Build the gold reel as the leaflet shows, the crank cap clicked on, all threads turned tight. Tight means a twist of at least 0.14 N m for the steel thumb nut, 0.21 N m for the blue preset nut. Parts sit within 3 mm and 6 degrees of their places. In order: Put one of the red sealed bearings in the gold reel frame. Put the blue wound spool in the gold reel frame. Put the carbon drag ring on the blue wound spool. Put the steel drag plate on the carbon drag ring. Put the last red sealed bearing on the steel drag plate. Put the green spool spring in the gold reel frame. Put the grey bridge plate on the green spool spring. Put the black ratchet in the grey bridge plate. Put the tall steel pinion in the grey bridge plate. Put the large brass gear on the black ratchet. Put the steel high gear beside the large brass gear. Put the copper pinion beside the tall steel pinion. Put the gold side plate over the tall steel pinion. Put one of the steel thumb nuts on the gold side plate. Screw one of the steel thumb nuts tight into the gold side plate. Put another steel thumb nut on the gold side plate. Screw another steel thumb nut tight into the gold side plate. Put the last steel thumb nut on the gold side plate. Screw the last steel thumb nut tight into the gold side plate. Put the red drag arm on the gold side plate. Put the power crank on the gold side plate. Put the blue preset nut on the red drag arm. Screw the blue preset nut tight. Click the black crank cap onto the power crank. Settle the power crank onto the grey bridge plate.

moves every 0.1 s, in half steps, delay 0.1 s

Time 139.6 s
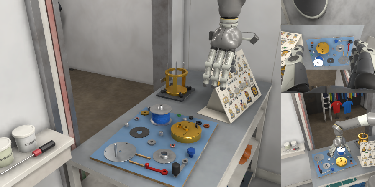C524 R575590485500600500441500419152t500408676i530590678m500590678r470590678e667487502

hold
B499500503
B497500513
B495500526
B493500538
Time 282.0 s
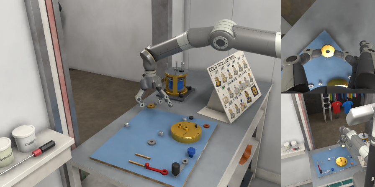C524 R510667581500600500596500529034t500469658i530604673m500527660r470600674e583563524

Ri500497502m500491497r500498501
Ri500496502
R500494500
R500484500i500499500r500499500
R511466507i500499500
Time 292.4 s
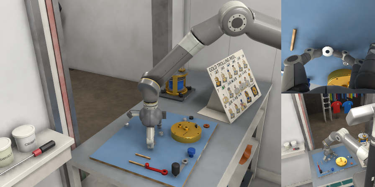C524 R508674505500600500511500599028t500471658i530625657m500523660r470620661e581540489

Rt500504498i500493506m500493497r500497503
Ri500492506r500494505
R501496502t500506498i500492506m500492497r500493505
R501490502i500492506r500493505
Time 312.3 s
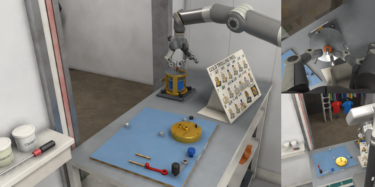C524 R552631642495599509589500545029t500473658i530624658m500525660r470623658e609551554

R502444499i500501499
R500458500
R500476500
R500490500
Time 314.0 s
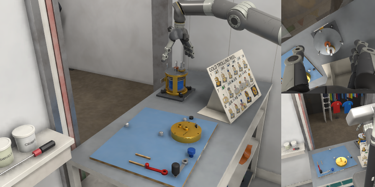C524 R552618642495599509589500545152t500408676i530590678m500590678r470591678e610549554

R499506475t500511504i500494502m500493502r500493502
R496512451499504498500t500503501i500498501m500498500r500497501
R496520430496504498500t500499498i500499499m500500499r500499499
R495528410496506498500t500503501i500498501m500499501r500498501
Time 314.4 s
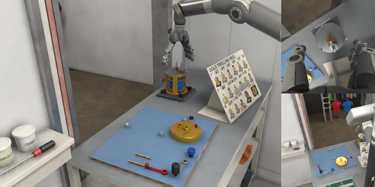C524 R552620635496600508590500543149t500413678i530587679m500586679r470586679e609541548

R495532398496508498500t500498498i500500499m500500499r500501499
R495532389494508497500t500505502i500497501m500497501r500497501
R494534387494508497500t500497498i500501499m500501499r500502499
R494536387494508497500i500501499r500502499e495456445
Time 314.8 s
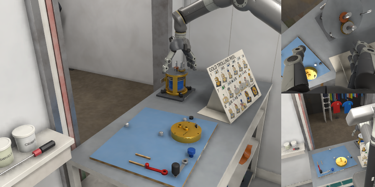C524 R551627612498600505593500538148t500414678i530586679m500585679r470585679e606526534

R495536386494508497500
R495534386494508497500
R494536387494508497500
R494536387493508497500
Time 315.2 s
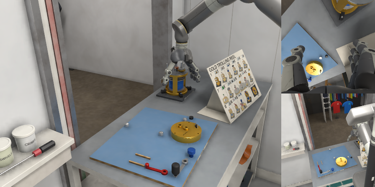C524 R550635587499600501595500532152t500411676i530587678m500587678r470587678e605517521

R495534389495508499500
R495534389495508499500
R494534387493508497500
R494536387493508497500
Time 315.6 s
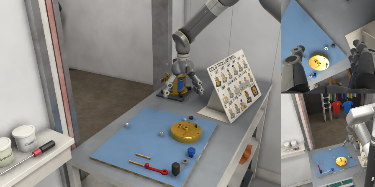C524 R550643562501600498597500525152t500411676i530587678m500587678r470587678e604513510

R492536388493508500500
R494534387493508500500
R495534389495506499500
R494532399495506499500
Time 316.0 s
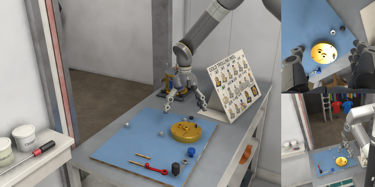C524 R549651537501600493598500519152t500411676i530587678m500587678r470587678e602511500

R496528414495506499500
R498524445
R499524475498502501500
R500516493
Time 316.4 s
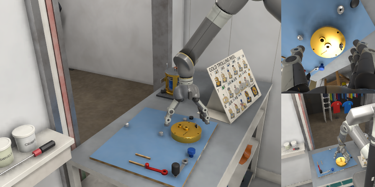C524 R548657521502600491599500516152t500411676i530587678m500587678r470587678e600512493

hold
hold
R500510500
R500524500e490514515
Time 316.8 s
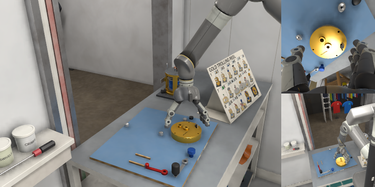C524 R548659520501599490599500516152t500411676i530587678m500587678r470587678e599513493

R501534502
R501538502
R500532500
R500522500500500500500
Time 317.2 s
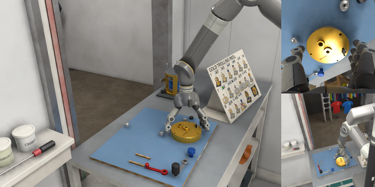C524 R548667520502599490599500516152t500411676i530587678m500587678r470587678e596517496

R501512502
hold
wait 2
Rt500506500i500495500m500495500r500494500
hold
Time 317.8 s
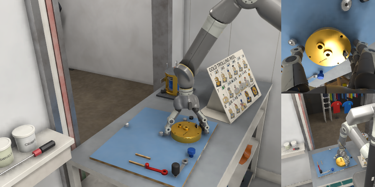C524 R548669520502599490599500516146t500414676i530584678m500584678r470583678e594519496

Rt500505500i500495500m500496500r500495500
Rt500503500i500495500m500496500r500495500
Rt500502500i500495500m500496500r500495500
Rt500503500i500495500m500496500r500495500
Rt500503500i500496500m500496500r500495500
Rt500498500i500496500m500501500r500495500
Rt500498500i500495500r500495500
Ri500495500r500501500
Ri500495500r500501500
Rt500508501i500499500m500498500r500497500
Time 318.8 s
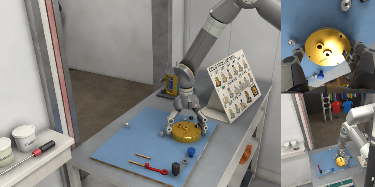C524 R548669520501599490599500516140t500416676i530571678m500580678r470573678e594519497

Rt500519503i500494501m500492502r500491501
Rt500528504i500488502m500487503r500486502
R502496499t500528503i500484502m500487503r500484502
R502490499t500528503i500483502m500486502r500483502
R500480500i500483501r500483501
R500472500
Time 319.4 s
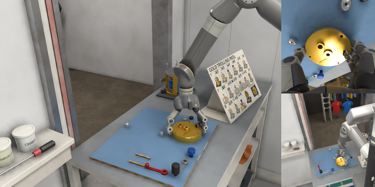C524 R548668520502599490599500516133t500421676i530571678m500577679r470572678e595518496

R500468500
R500472500
R498480501
R500490500
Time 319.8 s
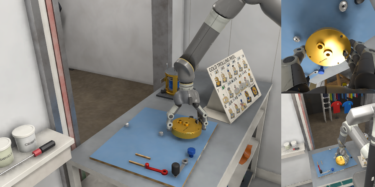C524 R548662520501599490599500516133t500421676i530571678m500577679r470571678e597515495

hold
R500498500
hold
R501494506500496500500
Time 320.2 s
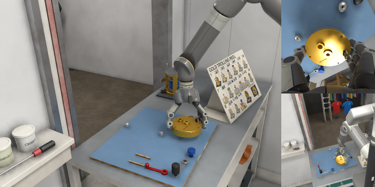C524 R548661520502599490599500516133t500421676i530571678m500577679r470571678e598514494

R505488516500486500500
R508476533500470500500
R513462553500454500500
R516452567500442500500
